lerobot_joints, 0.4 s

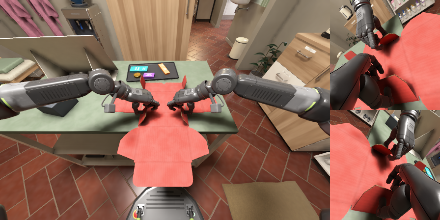R joints 99 47 -91 109 102 -47 -20, 475 -62 39, 2 11 -99, 22 97 11, 23, tips 16 21 107, 17 71 107, 6 46 76, -10 40 66, -21 39 59. L joints 106 49 -100 110 107 -42 -22, 475 80 40, 3 -11 -99, -25 96 -11, 21, tips 16 -22 107, 17 -71 107, 6 -45 75, -10 -40 65, -21 -39 59. Torso joints 169. Base. Head 0 41. Camera 169 0 441, 62 0 -78, 1 -100 0
{"right_j1.pos": 99.2, "right_j2.pos": 46.5, "right_j3.pos": -91.1, "right_j4.pos": 109.2, "right_j5.pos": 102.0, "right_j6.pos": -46.6, "right_j7.pos": -20.1, "right_grip.pos": 23, "right_thumb_x.pos": 16.0, "right_thumb_y.pos": 20.9, "right_thumb_z.pos": 107.0, "right_index_x.pos": 16.8, "right_index_y.pos": 71.3, "right_index_z.pos": 107.1, "right_middle_x.pos": 6.0, "right_middle_y.pos": 45.7, "right_middle_z.pos": 75.6, "right_ring_x.pos": -9.7, "right_ring_y.pos": 40.0, "right_ring_z.pos": 65.6, "right_little_x.pos": -21.1, "right_little_y.pos": 39.1, "right_little_z.pos": 59.4, "left_j1.pos": 106.1, "left_j2.pos": 49.1, "left_j3.pos": -99.7, "left_j4.pos": 110.2, "left_j5.pos": 106.5, "left_j6.pos": -42.2, "left_j7.pos": -22.3, "left_grip.pos": 22, "left_thumb_x.pos": 16.4, "left_thumb_y.pos": -21.5, "left_thumb_z.pos": 107.4, "left_index_x.pos": 16.8, "left_index_y.pos": -70.8, "left_index_z.pos": 107.4, "left_middle_x.pos": 6.0, "left_middle_y.pos": -45.1, "left_middle_z.pos": 75.1, "left_ring_x.pos": -9.6, "left_ring_y.pos": -40.2, "left_ring_z.pos": 65.4, "left_little_x.pos": -21.4, "left_little_y.pos": -39.0, "left_little_z.pos": 59.0, "t1.pos": 168.9, "forward.pos": 0.0, "left.pos": 0.0, "turn_left.pos": 0.0, "pan.pos": 0.3, "tilt.pos": 41.0}

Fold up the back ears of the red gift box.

{"right_j1.pos": 99.0, "right_j2.pos": 46.2, "right_j3.pos": -97.5, "right_j4.pos": 112.9, "right_j5.pos": 85.5, "right_j6.pos": -38.6, "right_j7.pos": 0.3, "right_grip.pos": 13, "right_thumb_x.pos": 17.1, "right_thumb_y.pos": 28.2, "right_thumb_z.pos": 105.0, "right_index_x.pos": 17.0, "right_index_y.pos": 67.7, "right_index_z.pos": 105.8, "right_middle_x.pos": 6.1, "right_middle_y.pos": 43.7, "right_middle_z.pos": 70.2, "right_ring_x.pos": -9.7, "right_ring_y.pos": 41.3, "right_ring_z.pos": 62.3, "right_little_x.pos": -21.2, "right_little_y.pos": 40.1, "right_little_z.pos": 56.2, "left_j1.pos": 105.5, "left_j2.pos": 48.5, "left_j3.pos": -105.5, "left_j4.pos": 113.8, "left_j5.pos": 89.6, "left_j6.pos": -33.9, "left_j7.pos": -1.9, "left_grip.pos": 13, "left_thumb_x.pos": 17.3, "left_thumb_y.pos": -28.1, "left_thumb_z.pos": 105.1, "left_index_x.pos": 17.3, "left_index_y.pos": -66.6, "left_index_z.pos": 106.7, "left_middle_x.pos": 6.1, "left_middle_y.pos": -44.2, "left_middle_z.pos": 69.9, "left_ring_x.pos": -9.6, "left_ring_y.pos": -40.5, "left_ring_z.pos": 61.1, "left_little_x.pos": -21.4, "left_little_y.pos": -40.1, "left_little_z.pos": 55.8, "t1.pos": 169.0, "forward.pos": 0.0, "left.pos": 0.0, "turn_left.pos": 0.0, "pan.pos": 0.2, "tilt.pos": 41.1}
